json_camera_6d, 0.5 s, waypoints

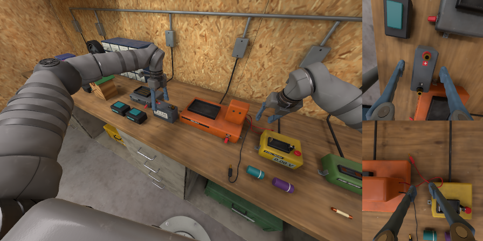R 395 -11 571, 13 41 90, 94 24 -24, 36. L -119 -103 705, -1 71 70, 50 -61 62, 101. Camera 530, 0 -71 -70
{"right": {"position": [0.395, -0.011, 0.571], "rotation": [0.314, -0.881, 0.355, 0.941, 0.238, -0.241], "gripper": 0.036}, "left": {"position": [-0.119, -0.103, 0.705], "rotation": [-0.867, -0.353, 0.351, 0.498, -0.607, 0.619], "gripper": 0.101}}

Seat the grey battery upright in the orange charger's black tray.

{"right": {"position": [0.395, -0.011, 0.571], "rotation": [0.314, -0.881, 0.355, 0.941, 0.238, -0.240], "gripper": 0.036}, "left": {"position": [-0.118, -0.074, 0.733], "rotation": [-0.867, -0.353, 0.353, 0.499, -0.611, 0.615], "gripper": 0.095}}
